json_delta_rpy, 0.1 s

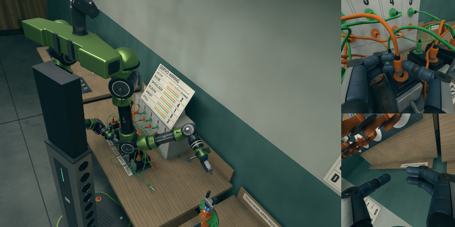R 221 -699 365, 2 -62 -78, 68 58 -45, 29, tips 0 -24 129, 12 23 131, -12 23 130. L 336 -2 111, 65 -75 -11, -76 -63 -17, 11, tips 0 15 127, 12 -14 130, -12 -12 130. Base. Camera -674 -961 1359, 69 42 -59, 59 -80 11

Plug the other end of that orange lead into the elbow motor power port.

{"right": {"position": {"x": 0.4, "y": 0.1, "z": 0.0}}, "left": {"position": {"x": -0.3, "y": -0.4, "z": 0.5}, "grip": 0.00}}
